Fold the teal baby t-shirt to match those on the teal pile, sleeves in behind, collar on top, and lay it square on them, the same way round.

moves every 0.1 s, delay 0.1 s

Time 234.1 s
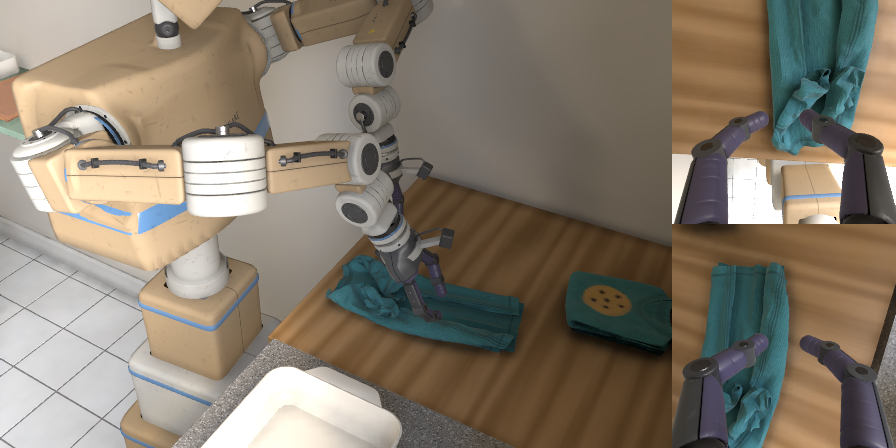C535 R537678448551586502472519406029t500477646i500523647e465596412 L524678494517598486461493408029t500523646i500478647e527589551

R499499500500500501500 L499499501
R499499501
Rt500497501i500503500 Lt500502500i500498500
R495500503502505501500t500495501i500505500 L497500501499496501500t500505500i500494500
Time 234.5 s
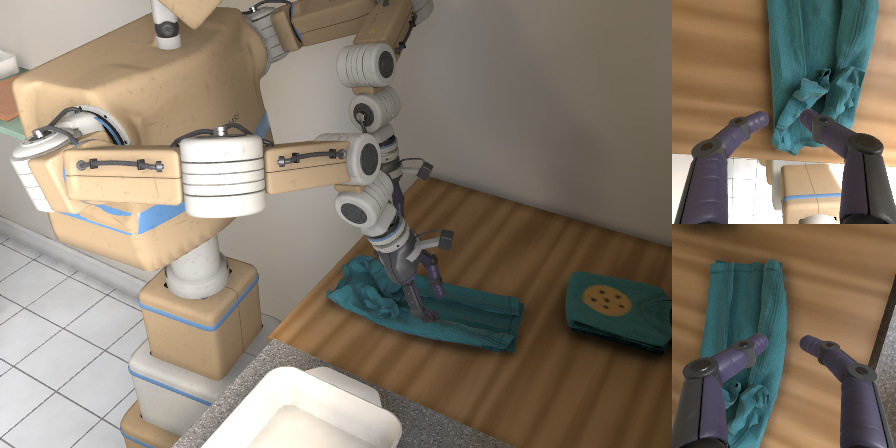C535 R537678448550586502472519406030t500476646i500523647e465596412 L524678494517598486461493408029t500523646i500477647e527589551

R489501507505511503500t500495500 L495501502499489502500t500505500i500495500
R485501511506514504500 L493502502499485503500
R484501511506515505500 L492502502499484504500
R484502511507516505500 L492502503498484504500e500501499
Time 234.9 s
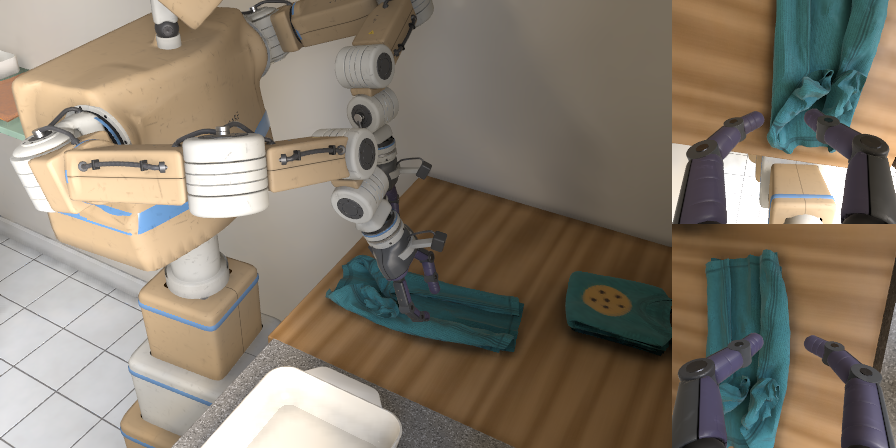C535 R533679451547588501457523413039t500472646i500527647e466597414 L522679495515598487477491403039t500528646i500473647e527590550

R485502511507515505500 L493501503498484503500e498497498
R484502511507515505500 L493501502499484503500e498497497
R484501511507516505500 L493502502499484503500e500501498
R485501510506516505500 L493502502498484504500e501504500
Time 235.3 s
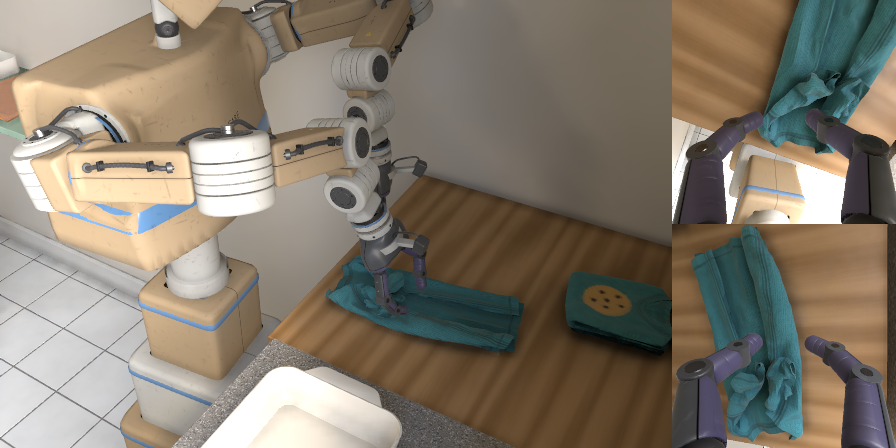C535 R526680455540592500436528428040t500471646i500528647e468598416 L519680496513598488502488401039t500528646i500473647e526589549

R485502510506515505500 L493502502498485504500
R485502511507515505500 L493502503499484503500
R485502511507515505500 L493501502499484503500
R484502510507515505500 L492501502498484504500
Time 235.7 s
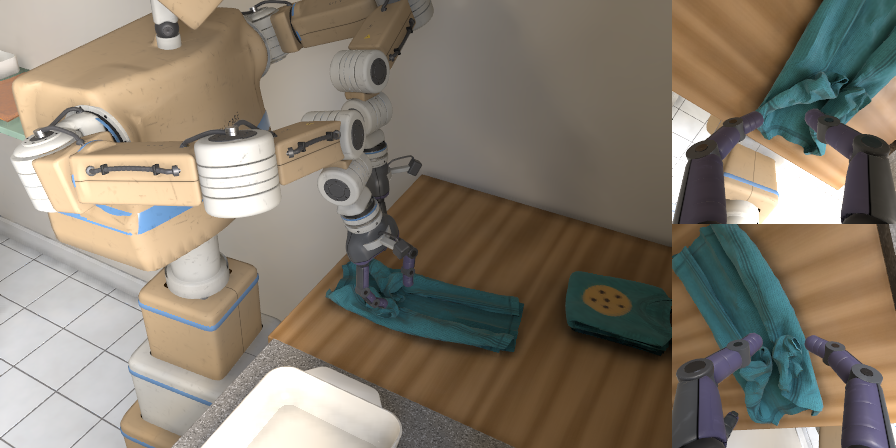C535 R521682460534594501420529448040t500471646i500528647e469600418 L517682497511599489525487404039t500528646i500473647e527591549

R484502511507516505500 L492502503498484504500
R484501511506516505500e501500502 L493502503499484503500
R484501511507515505500e500495503 L493502502499484503500
R485502510507515504500e500498501 L493502502499485503500
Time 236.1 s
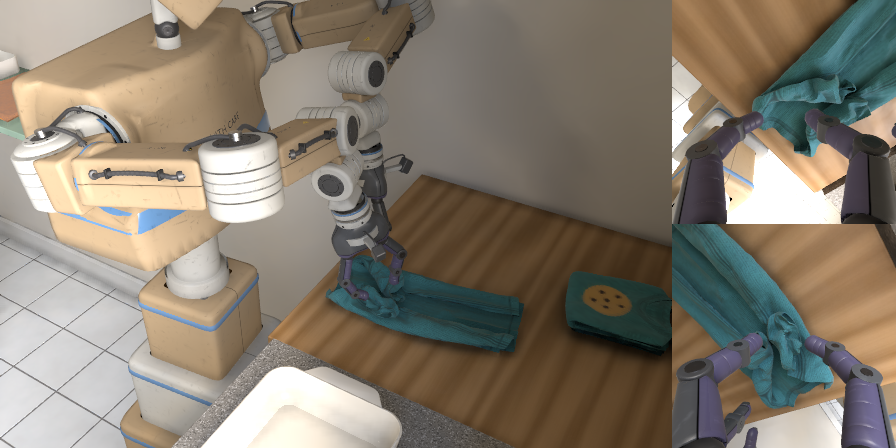C535 R514683465527596503408527471040t500471646i500528647e469600419 L514683498508599489548486414039t500528646i500473647e528593550

R485502509507515504500 L493502502499485504500
R485502510507515505500 L493502502498484504500
R485502510507515505500e501504501 L492502502498484503500
R484502510506515505500e500498501 L492502503499484503500
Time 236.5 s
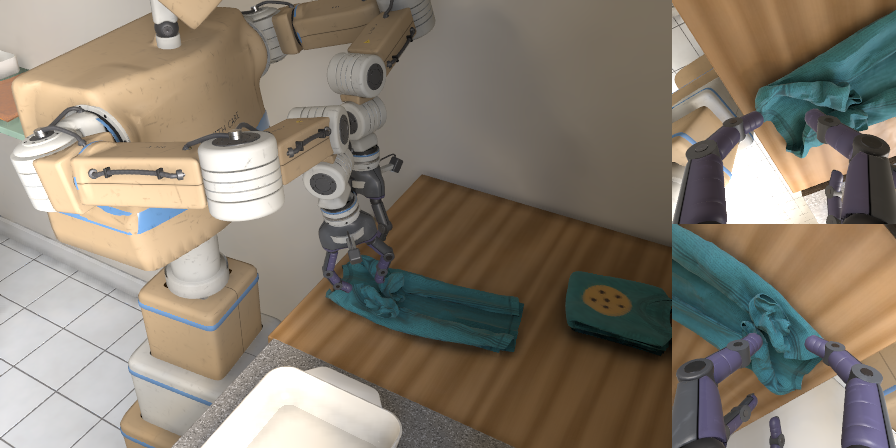C535 R508684469522597508403523495040t500471646i500528647e470601418 L511684498506599488568488428039t500528646i500473647e529595550

R484502510507515505500e499499498 L492502503499484503500
R484502510507516505500 L493502502498484504500
R484502510507516505500 L493502502498485504500
R484502510507515505500 L493502503499484503500
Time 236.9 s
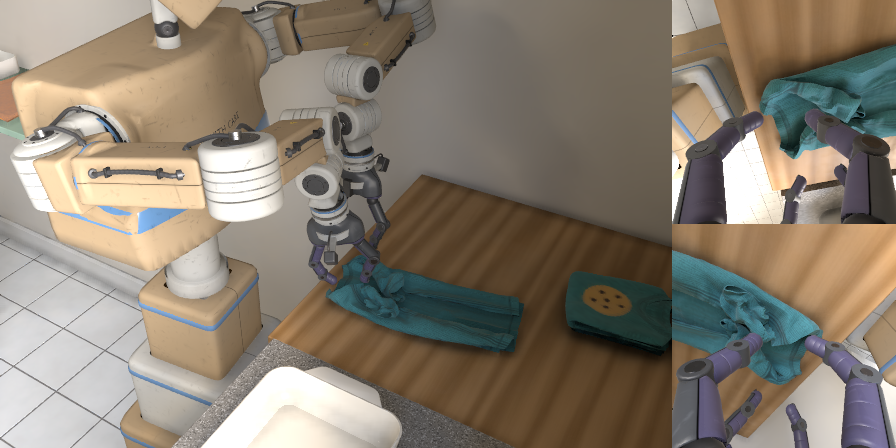C535 R501686473518598513403515520040t500471646i500528647e469602418 L509686499503599487584490446039t500528646i500473647e530598552

R485502509507514505500 L493501503499484503500
R488501507505511504500 L494501501499489503500
hold
L499499500500499500500
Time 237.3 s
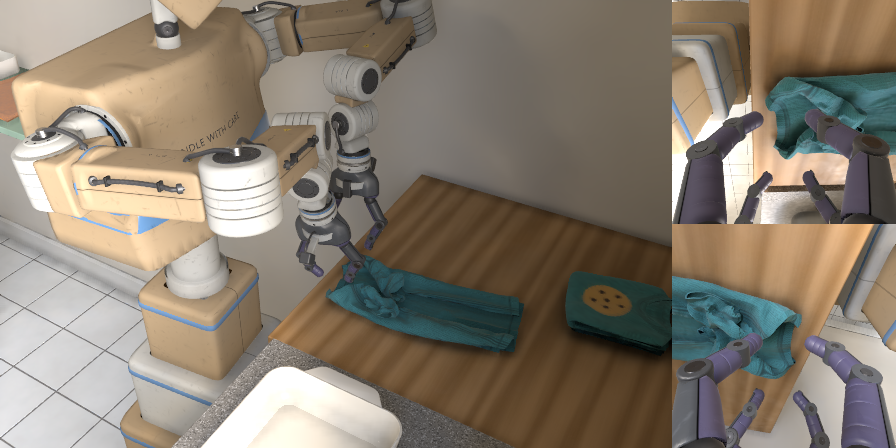C535 R496687477515597518408507538040t500471646i500528647e469605416 L506687500501599486593493463039t500528646i500473647e530599552

hold
hold
R499505500 L498505501
R500511501 L498511501
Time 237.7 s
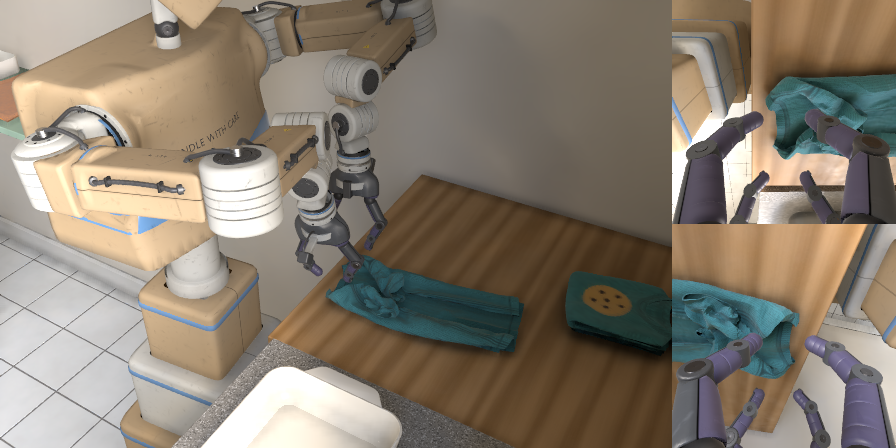C535 R496688477515597518408507538040t500471646i500528647e469605416 L506688500502599486593493463039t500528646i500473647e530600552

R500514501 L499514500500500501500
R500514501501500501500 L499515500
R501515500 L498514501
R500514500 L498513501501500500500
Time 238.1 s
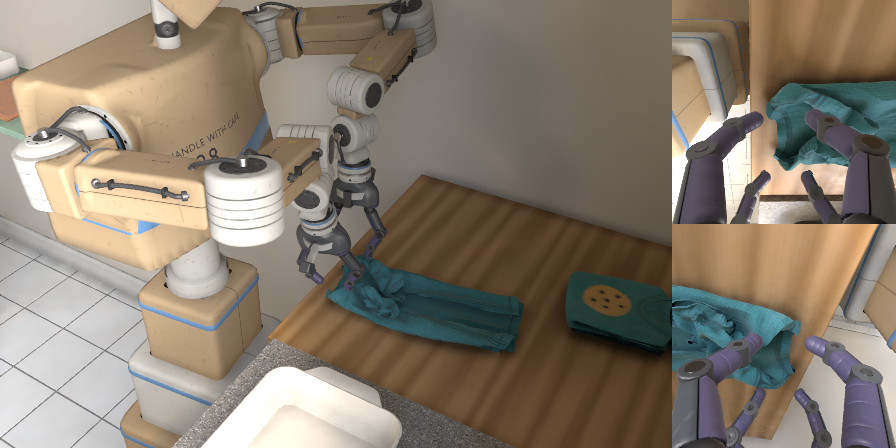C535 R497695477513597519408505538040t500471646i500528647e470610417 L506694500501599486593494463039t500528646i500473647e531605551

R499510501 L499510500
R499506500 L498507500
R499504500 L499504500499500500500
R499504500 L499503500
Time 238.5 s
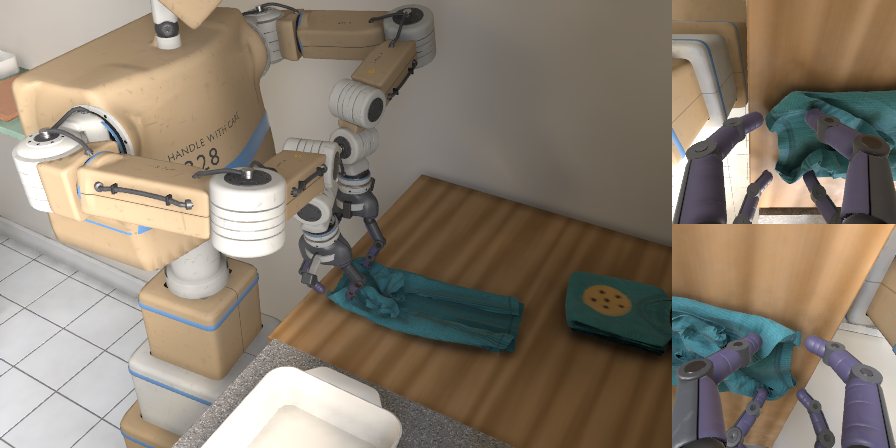C535 R497698477513597519408505538040t500471646i500528647e470613417 L506698500501599487593495463039t500528646i500473647e531608550

R499503500 L499503500
R499503500 L498504500
hold
L499500501
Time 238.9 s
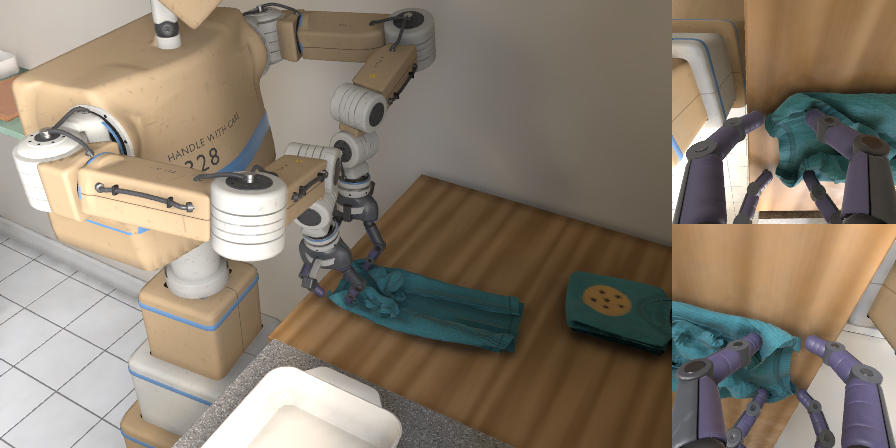C535 R497700477513597519408505538040t500471646i500528646e470614417 L506700500500599487593495463039t500528646i500473647e531609550

R499500500
hold
hold
Rt500505500i500495500 L499499500t500495500i500505500
R500500500 L500499500
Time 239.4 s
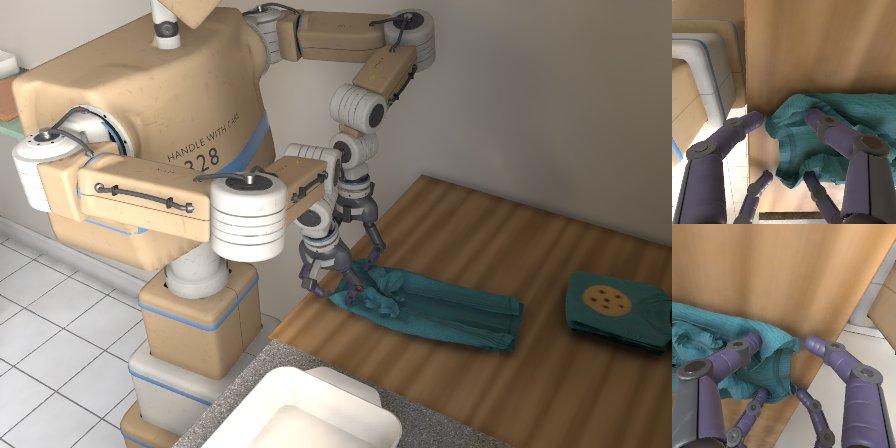C535 R497700477513597519408505538039t500472646i500527646e470614417 L506700500500599487593495463038t500528646i500473647e531609550

L500499499t500495500i500505500
R500500500t500505500i500496500 L500499499t500494500i500505500
Ri500496500 L500499500i500505500
R500500499t500505500i500496500 L500500500t500494500i500505500
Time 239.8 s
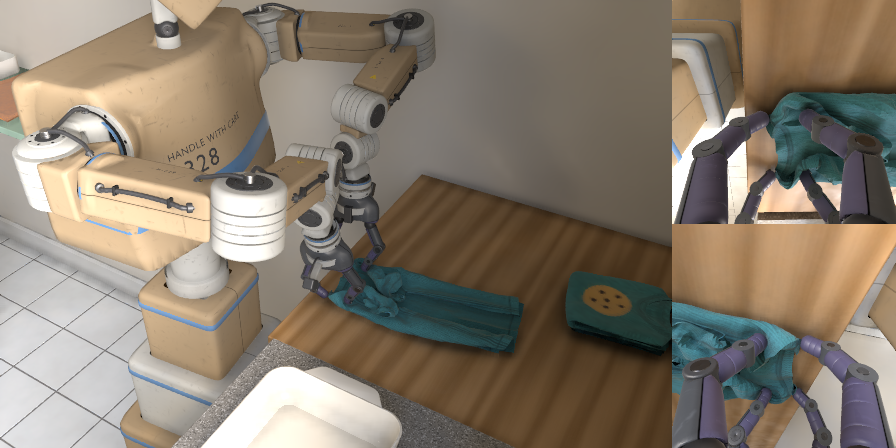C535 R498700477513597519408505538028t500478646i500522646e470614417 L507700500500599487593495463025t500521646i500480647e531609551

Rt500505500i500496500 L500500500t500494500i500505500
Rt500505500i500496500 L500499500t500494500i500505500
R499500500t500505500i500496500 L500500500t500494500i500506500
R499500500t500505500i500495500 L500500500t500494500i500506500
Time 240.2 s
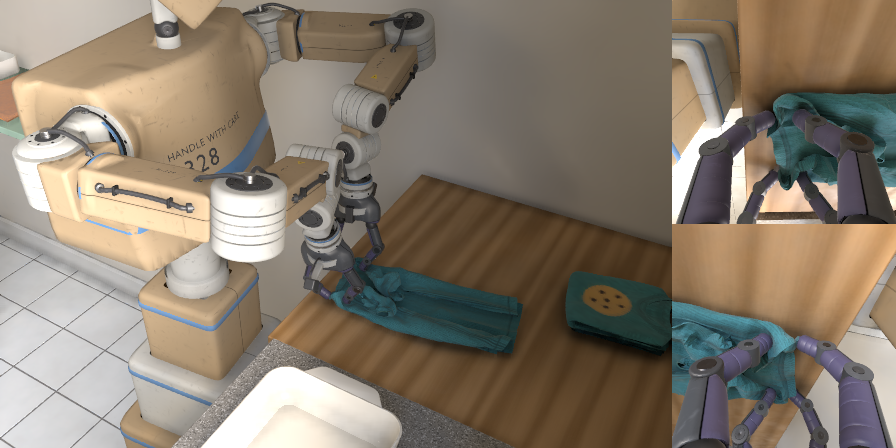C535 R499700477514597519408506538019t500482646i500518647e470614417 L508700500501599486593494463011t500514647i500486647e531609551

R499500500t500505500i500495500 L500500500t500494500i500506500
R499500500t500506500i500495500 Lt500494500i500506500
R500501500t500506500i500495500 L499500500t500493499i500506499
Rt500501500i500494500 L500500500t500498499i500507499
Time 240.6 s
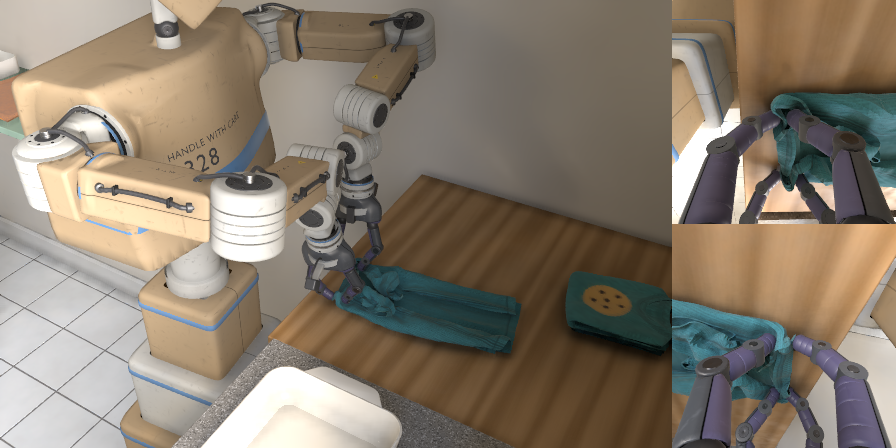C535 R499700476514597519408506538012t500486647i500515647e470614417 L508700499501599486593494463003t500509647i500490648e531609551

Ri500494499 Li500508499
Rt500499499i500493499
Ri500493499 L499500500t500486494i500520490
Lt500473485i500535475
